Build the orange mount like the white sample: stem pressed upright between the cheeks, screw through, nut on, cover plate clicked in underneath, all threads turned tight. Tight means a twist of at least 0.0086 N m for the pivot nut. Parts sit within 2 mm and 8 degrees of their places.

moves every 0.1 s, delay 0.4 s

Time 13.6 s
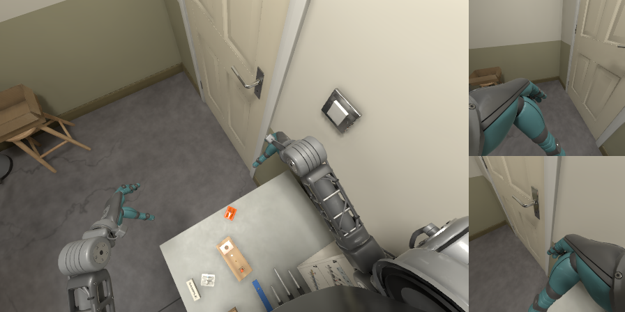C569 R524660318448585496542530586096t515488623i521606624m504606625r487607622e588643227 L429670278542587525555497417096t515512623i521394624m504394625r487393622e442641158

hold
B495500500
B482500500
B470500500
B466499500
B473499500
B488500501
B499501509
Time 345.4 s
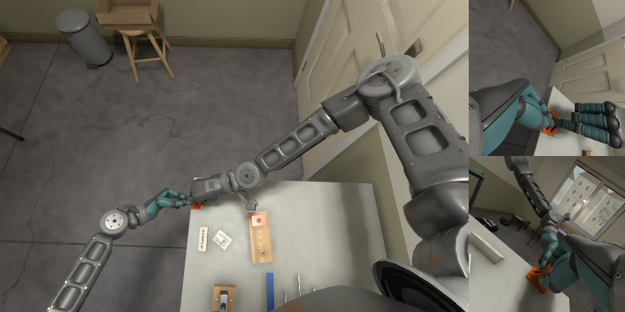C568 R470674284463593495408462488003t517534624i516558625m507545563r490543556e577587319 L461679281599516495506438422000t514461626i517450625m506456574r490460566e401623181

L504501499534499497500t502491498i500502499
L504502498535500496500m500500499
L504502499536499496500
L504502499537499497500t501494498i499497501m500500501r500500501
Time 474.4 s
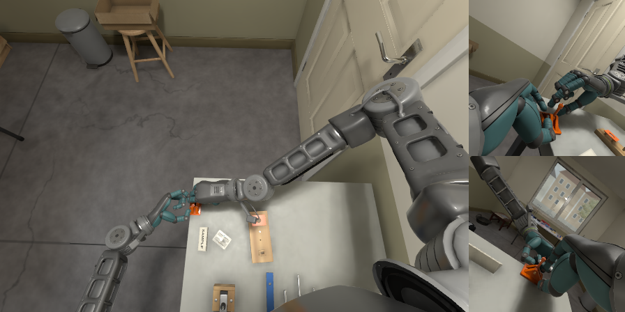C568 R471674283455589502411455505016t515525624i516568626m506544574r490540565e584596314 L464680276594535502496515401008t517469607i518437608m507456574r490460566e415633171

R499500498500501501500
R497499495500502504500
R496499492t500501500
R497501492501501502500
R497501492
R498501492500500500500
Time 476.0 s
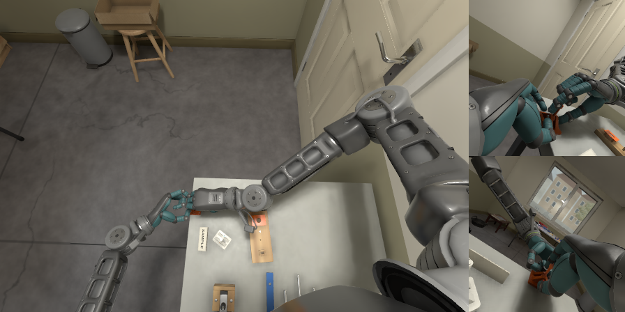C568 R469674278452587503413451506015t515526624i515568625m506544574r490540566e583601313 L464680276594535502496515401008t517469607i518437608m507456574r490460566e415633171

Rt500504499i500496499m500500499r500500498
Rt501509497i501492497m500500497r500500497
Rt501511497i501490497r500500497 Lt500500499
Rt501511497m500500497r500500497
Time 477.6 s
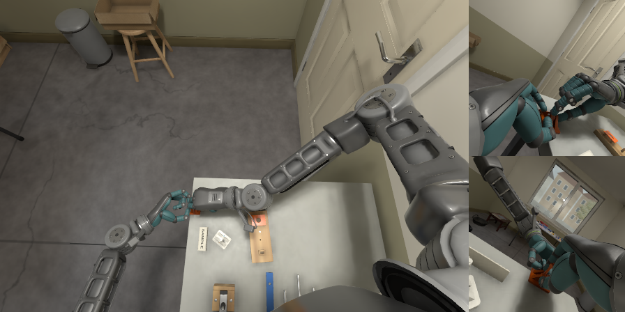C568 R469674279454589503412453506004t515534624i516561625m507544564r490541557e581599314 L464680276594534499497506400003t518466606i518440607m507456573r490460565e412632171

R500504499 L501500500488497499500t500509504i499494503
L501500499493498499500t500505502m500499502
L501501499498499500500m500499501
R501504500 Lt500501500
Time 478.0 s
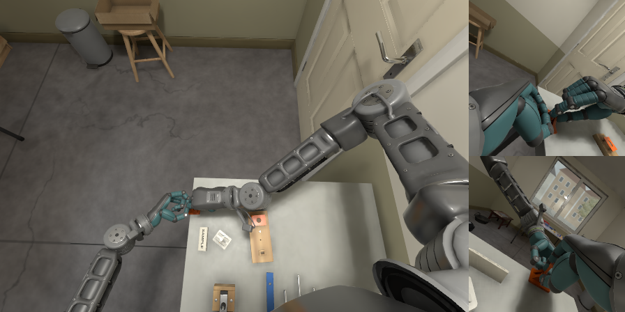C568 R468674279456590503411456506001t516537622i516561625m507545562r490542556e580598315 L464680276595532497502486401000t518461604i519445605m507457570r490460563e407628172

Lt500497499i500503499m500500499r500500499
Lt501493497i501506497m500500497r500500497
L500500499500497500500t501490496i501509496m500500497
L498500500500495500500t501493497i501506498m500500497r500500497e497497495
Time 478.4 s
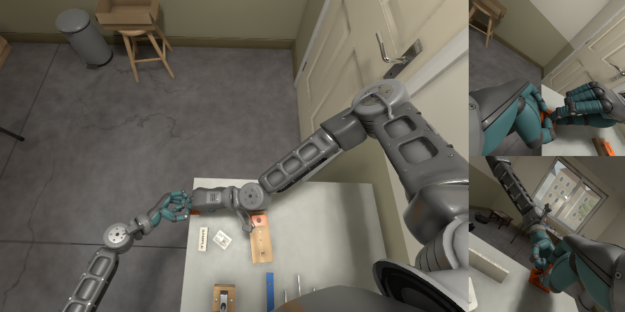C568 R468675279456590503410456506001t516537622i516560625m507545562r490543556e580598315 L463680276595531497505475403006t517469607i518439608m506457574r490460566e405625173

Rt499508498 L497500500499496500500m500500497r500500497
Lt500497499i500500501m500500497
Lt500503502i499495503m500500505r500500504
Lt499504503i499495503
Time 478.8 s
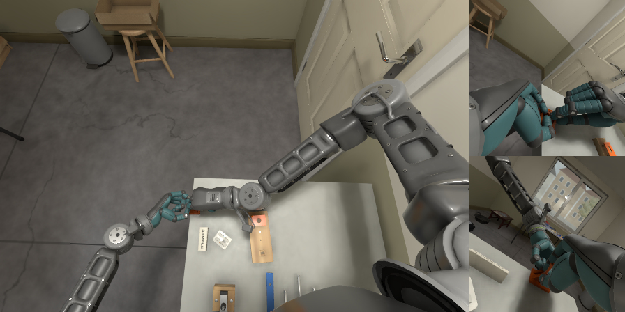C568 R468675279456590503410456506001t517537622i516561625m507545562r490543556e580598315 L464680276595531498506475403000t518464605i519444605m506457572r490460564e405625172

Lr500500504
hold
hold
R500500500
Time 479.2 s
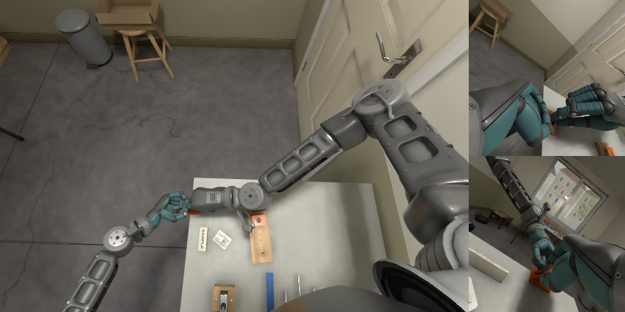C568 R468674279456590503410456506000t516538623i516561625m507545562r490543556e580598315 L463680276595531501510474404000t518461604i519445606m506457570r490460562e403624171

hold
hold
Rt500511496i502484494
hold
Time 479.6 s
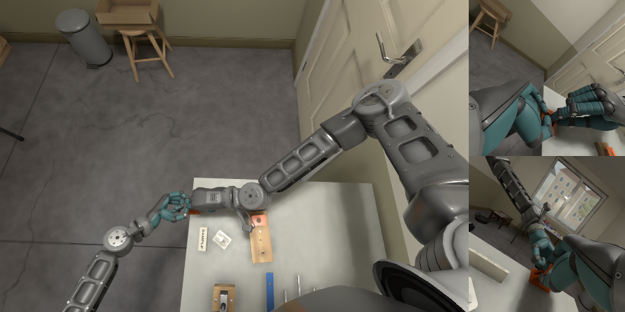C568 R468674279456590503410456506000t516538623i516561625m507545562r490543556e580598315 L463680276595531501510474404000t517464606i519442608m506457574r490460566e403624171

Rt502508497i501494498
R499499500t501504499i501497499
R499498498t500499500i500500499
R499498497t500497500i500502500
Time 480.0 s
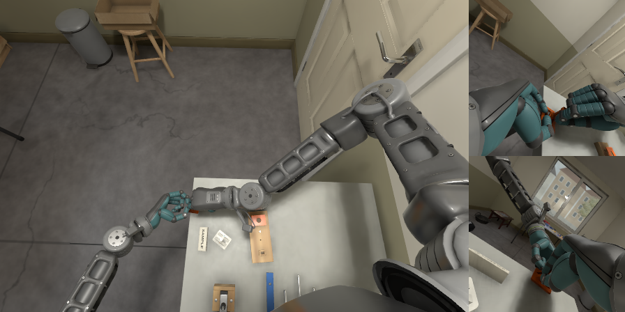C568 R469674279456590503410456506000t515540622i517552622m507545562r490543556e580598315 L463680276595531501510474404000t517464606i518441608m506457575r490460566e403624171

Rt500496500i499505500
Rt500490501i498510502m500499505r500498504
R499499499t500490502i498511503m500499504r500497506
Rt500492502i498509503m500499507r500498506 L499500501501502500500
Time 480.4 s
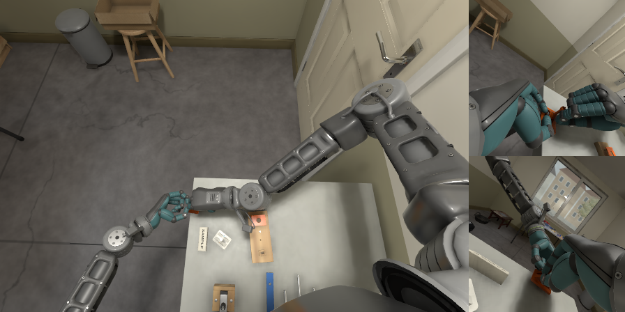C568 R468674278456590503410456506000t515538622i518552622m507545562r490543556e579598315 L463680276595531501510474404000t517464606i518441608m506457575r490460566e403624171

Ri499506501m500500504r500500506 L498500503503506500500
R499500501500504499500m500501504 L497500505504508499500
R498501503500510499500t500499500i500502500m500500502 L497501505504509499500
R498501503499511499500m499500502r500500501 L497501503503509499500
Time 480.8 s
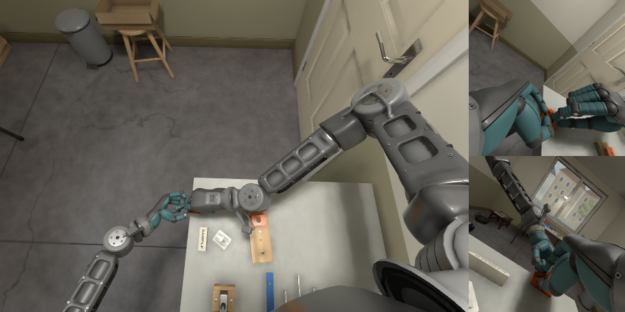C568 R468673278456590503411456506010t515529624i516563624m507544566r490540561e579598315 L463680276595531501509474404000t517464607i519442608m506457575r490460566e403624171

R500502503499506499500m499500502 L497500502502507500500
R501501504m500500502 L499500502502504500500
R501501504m500500502
R500501502
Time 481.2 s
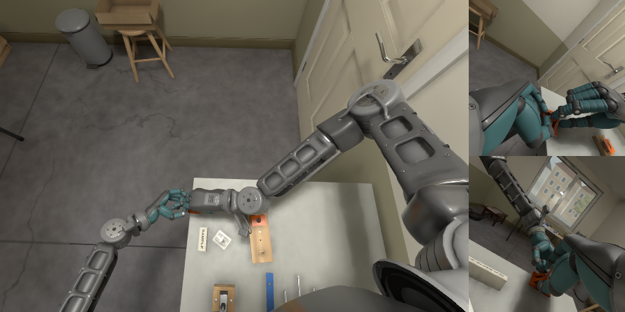C568 R468674279457590507411457514015t515526624i515568625m507544571r490541565e578598315 L462680278595530491498480402000t517464607i519442608m506457575r490460566e405626175

Rm500500501
hold
hold
R502501500t501505500i500496500 L500500500
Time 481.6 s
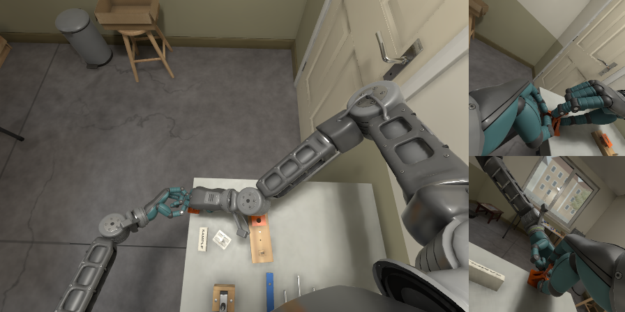C568 R468674280458591508411457517015t515526624i515568625m506544573r490540566e577599314 L461680278595530487492482402000t517464607i519442608m506457575r490460566e406627179

R503501500
Rt500505500i500495500
Rt500504500i500495500
Rt500504500i500495500
Rt500501500i500498500
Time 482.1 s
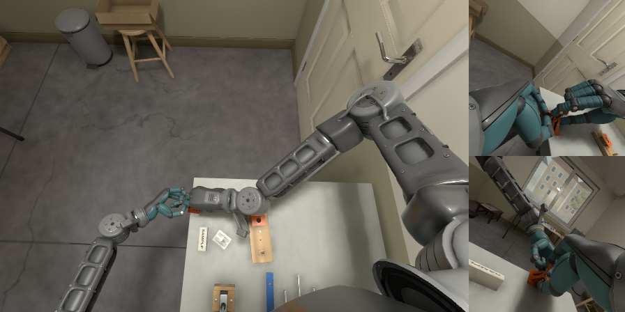C568 R468674280458590508411457517014t515527624i515568625m506544574r490540566e578599314 L461680278595530487493482402000t517464607i519442608m506457575r490460566e406627179

Rt501506498i501494498m500500499r500500499
Rt501512496i502489496m500500497r500500497
R501501500t501515495i502486495
Rm500500497r500500497
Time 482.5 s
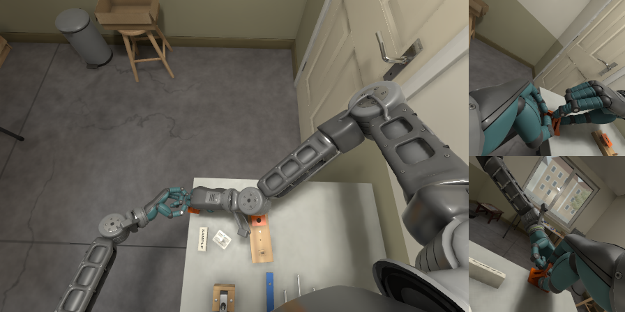C568 R468674280458590508411457517007t515531625i515563626m506544574r490540566e578599314 L461680278595530487493482402000t517464607i519442608m506457575r490460566e406627179

R501501499t501514496i502486496m500500497r500500497
Rt500512496i502486495m500500497
Rm500500497r500500497
Rt500510497i503484494m500500497
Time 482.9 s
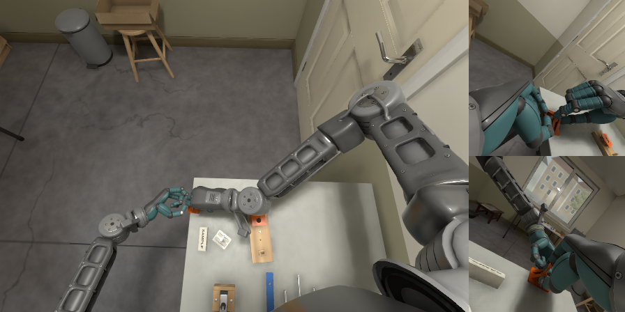C568 R469674280458590508411457517003t516534623i516561625m506544571r490540563e578599314 L461680278595530487493482402000t517464607i519442608m506457575r490460566e406627179

R500502500m500500497r500501497
hold
Ri502485495m500500497 Lt500501500i499499500
Rr500501499 L501500499499499500500
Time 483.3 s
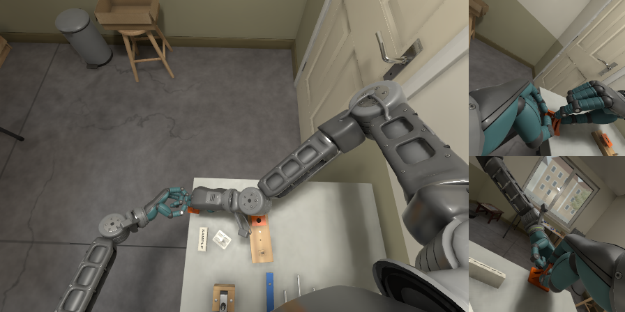C568 R469674280458591508411458517001t516537623i515561625m507544568r490540560e578599314 L461680278595530487493482402000t517464607i519442608m506457575r490460566e406627179

R499503500500500499500 L501500499497497500500i500499500
Ri503484494m500501499r500501499 L502500499496496501500
R499503501 L502500498497495501500
R499504501 L501500498497495501500
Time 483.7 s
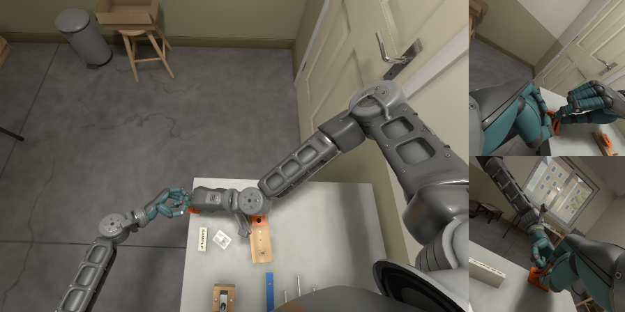C568 R469674280458591508411458517001t516537623i516561625m507544565r490541557e578599314 L461680278595530487493482402000t517464607i518441608m506457575r490460566e406627179

R499504500 L502500498497496500500
R499504500 L501500500498498500500
R499504500500500499500
hold
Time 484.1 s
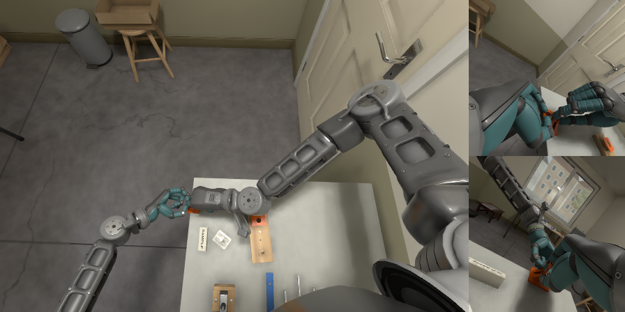C568 R469674280459591508411458517001t516537623i516561625m507545563r490543556e578598315 L462680278595530491498477403002t517465607i518441608m506457575r490460566e405626177

Rt498508497
R500504500
hold
hold
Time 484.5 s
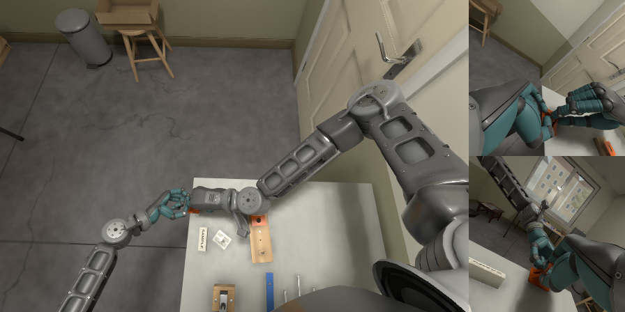C568 R468674280460591507411459518001t516537623i516561625m507545563r490543556e577598315 L462680278595531494502475403002t517465607i518441608m506457575r490460566e404625175

L502500499
L503500498500499500500
L503500498
L503500499
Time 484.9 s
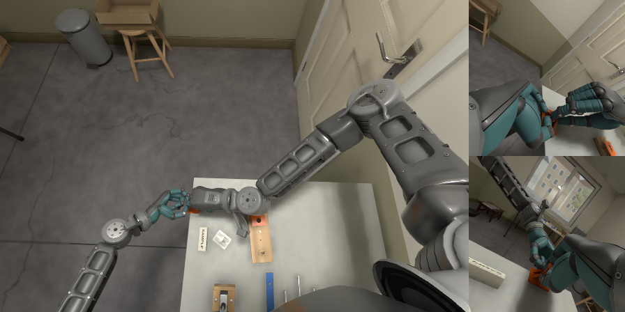C568 R468674280460591507410459518001t516537622i516561625m507545563r490543556e577598315 L462680278595531494502475403002t517465607i518441608m506457575r490460566e404625175

hold
Lt501501500
hold
Lt501501501
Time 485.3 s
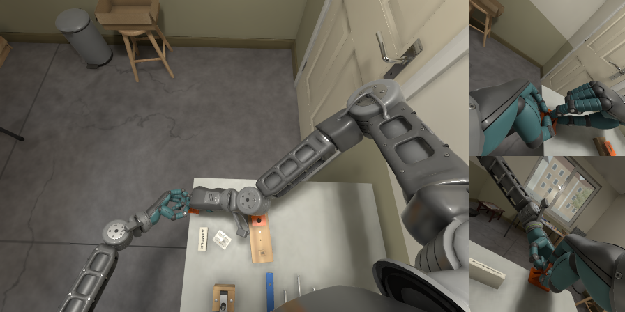C568 R468674280460591507410459518001t516537622i516561625m507545563r490543556e577598315 L463680277595531495503475403001t517465606i518440608m506457575r490460566e404625175

Lt500496501i500505500
hold
Li501505500
Lt500501500i501505500
Lt500502499i500501499
Lt500498497i500504497m500500497r500500498
L503500499t501493496i501506496r500500497
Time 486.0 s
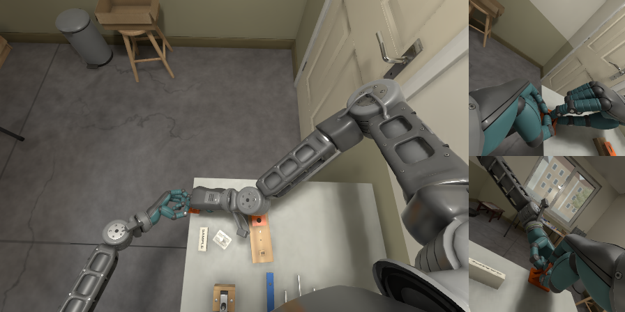C568 R468674280460591507410459518001t516537622i516561625m507545563r490543556e577598315 L463680277595531495503475403000t518462606i519444608m506457574r490460566e404625175

Li501507496m500500497r500500497
Lt501491496i502508496m500500497r500500497
Rt499507498i502483494 Lm500500497r500500497
Lm500500497r500500497
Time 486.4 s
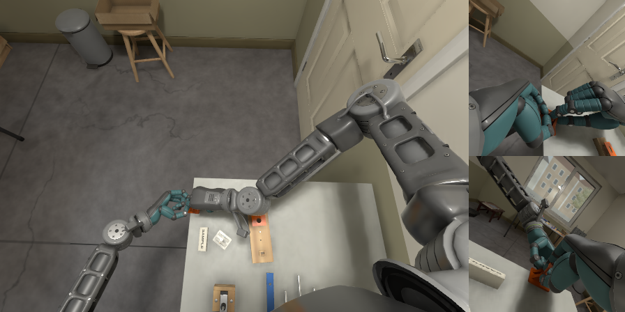C568 R468674280460591507410459518001t516537622i516561625m507545563r490543556e577598315 L463680277595531495503475403000t518463605i519446607m506457574r490460565e404625175

Li500509496m500500497r500499497
hold
Lt502491495m500500497r500499497
Rt500509498 Lt502490495m500500497
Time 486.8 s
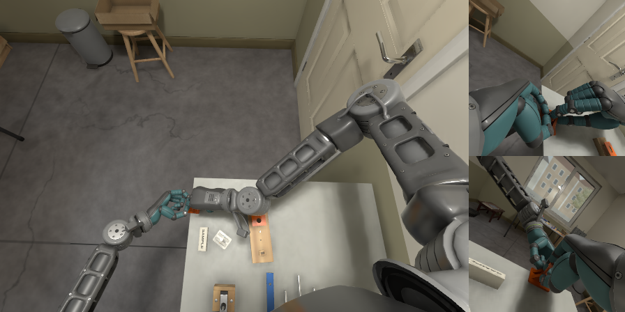C568 R468674280460591507410459517001t516537622i516561625m507545563r490543556e577598315 L463680277595531495503475403000t517462606i521447607m506457569r490460561e404625175

Lt503490495i496508495r500499498
L502498500501501500500m500499498
Rt499509497 L502499500506502499500r500499499
L502500499511503498500i502509494m500499499
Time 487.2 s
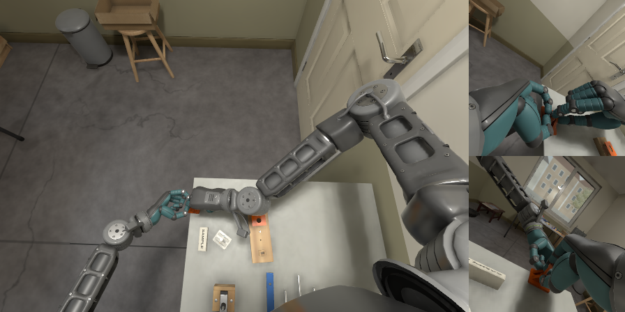C568 R468674280460591507410459517002t515536623i516560625m507545563r490543556e577598315 L463680277595531495503474403000t517462606i525449607m506456565r490458557e404626175

L502500499514504498500
L502500500515504498500
L502500500516504498500
L502500500515504499500
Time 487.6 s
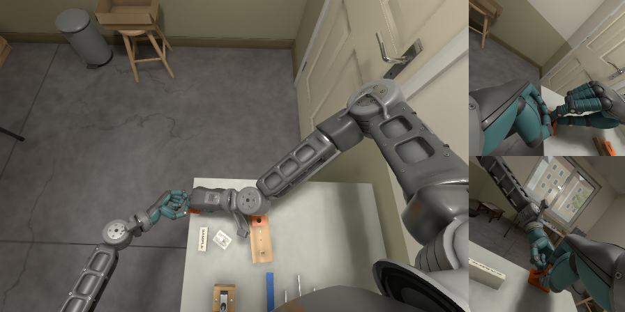C568 R468674280460591507410459517001t516536623i516560625m507545563r490543556e577598315 L463680277595531494501478402000t517463606i519447608m506456563r490457556e405626175

L502500499514504499500
L502500499512504499500
L502500499510503500500
L502500499508502500500
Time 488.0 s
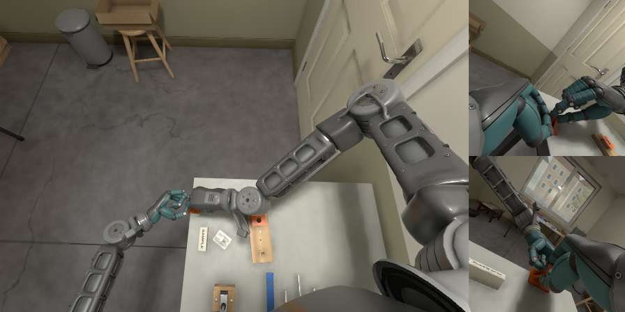C568 R468674280460591507410459517001t515536623i516560625m507545563r490543556e577598315 L463680278596529495495502400000t517462606i519447608m506455563r490457555e413633175

L502500499
hold
hold
Lt502495497i501504498
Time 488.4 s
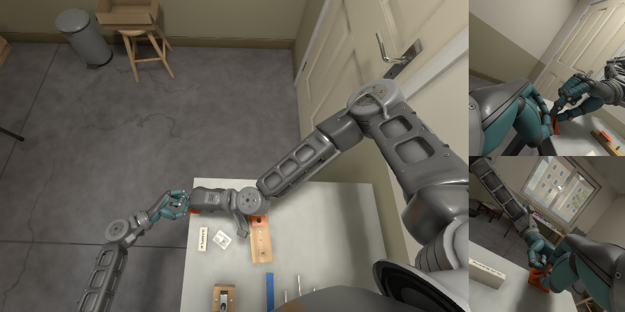C568 R468674280460591507410459517001t515536623i516560625m507545563r490543556e577598315 L463680278596529496490517402000t517463607i519447608m506455563r490457555e417635176

Lt500501500i500501500
L501500499t500502500i500498500
Lt500505500i499496500
Lt500507501i499490500m500500502r500501503
Lt500504500i498489500m500501507r500502506
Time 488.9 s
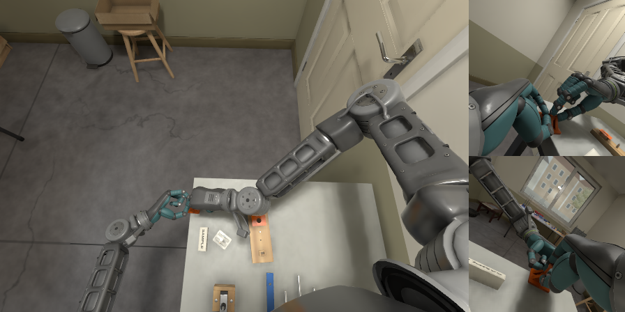C568 R468674280460591507410459517001t515536623i516560625m507545563r490543556e577598315 L463680278596529496490520403000t517463607i519447608m506455563r490457555e418635176

Lt500503500m500502508r500502508
Li500499500m500501507
Lm500500505r500500504
L500500500i500502500
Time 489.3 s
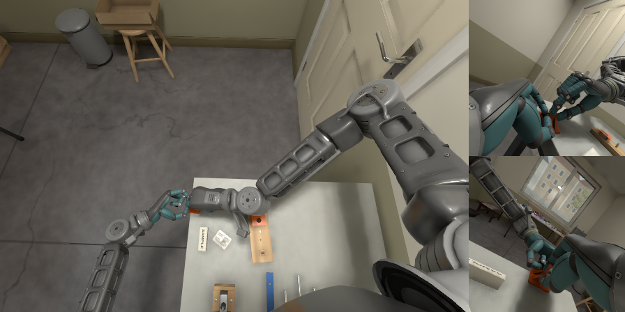C568 R468674280460591507410459517001t515536623i516560625m507545563r490543556e577598315 L463680278596529496490520403005t518468607i518440608m506455564r490458557e418635177

L499500500r500500502
hold
L499500500498499501500t499500500
L499500500496497504500e491494493
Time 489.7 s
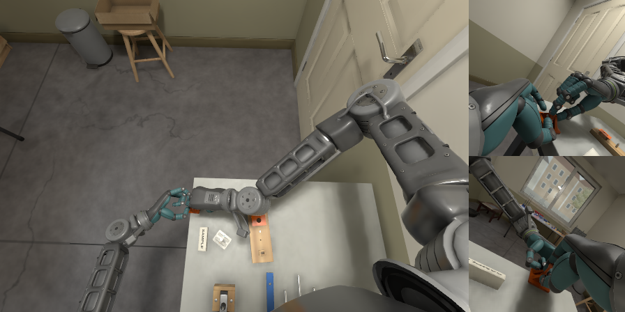C568 R468674280460591507410459517001t515536623i516560625m507545563r490543556e577598315 L463680278596529496490520403008t518469606i518436608m506457572r490459564e417635176

L499500499497496505500t500499500
hold
hold
L500500501
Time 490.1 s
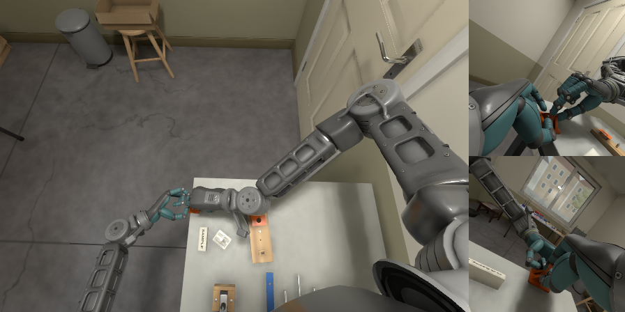C568 R468674280460591507410459517001t515536623i516560625m507545563r490543556e577598315 L463680278595530496490519402008t518470606i518437608m506457574r490459566e417635176

hold
L500500501500501498500t500496500i501505500
L500500501501504496500
L501500501503504496500t500500499i500501500
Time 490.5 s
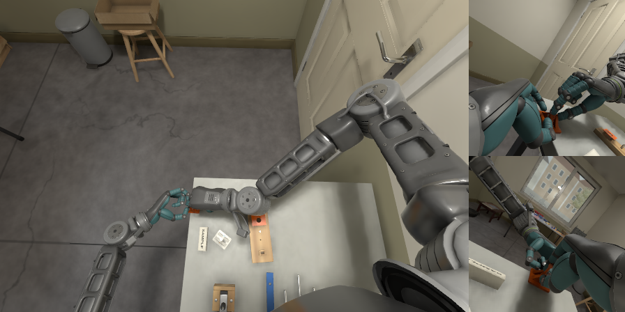C568 R468674280460591507410459517001t515536623i516560625m507545563r490543556e577598315 L463680278594534498493516402007t517469606i518437608m506457574r490459566e415633174

L502500500504503498500t500497498i500502498m500500499r500500499
L503500499503501499500t500501500i500501500m500500501r500501500
Lt501498499i501505499m500500499r500500499
L502501499t501495497i501507497m500500497r500500497
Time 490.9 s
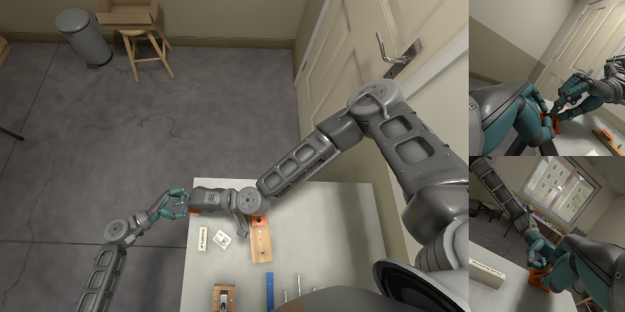C568 R468674280460591507410459517001t515536623i516560625m507545563r490543556e577598315 L463680278595530496490518402002t518466606i519441608m506457574r490459566e416634176

Lt500499500i500501500m500500501r500500501
Lt499501502i499497502
Li499495503r500500502
Lt499502502
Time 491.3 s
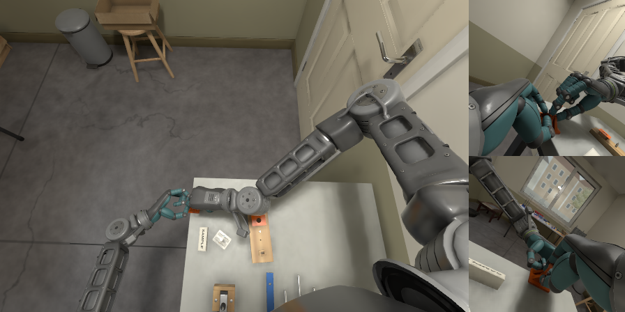C568 R468674280460591507410459517001t515536623i516560625m507545563r490543556e577598315 L464680278596529495489521403000t518465605i519444607m506457573r490460565e417635177

Lt500496501i500503502
hold
Lt500495500i500505500
L503501499500501500500t500499499i500502499
